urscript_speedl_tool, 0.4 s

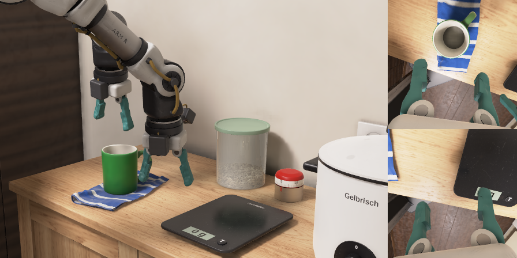R -50 365 1011, 2 100 9, 97 0 -24, 72. L -168 291 1165, -1 98 20, 78 14 -61, 72. Camera 468, 0 26 97, 100 -1 0

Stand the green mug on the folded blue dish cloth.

halt
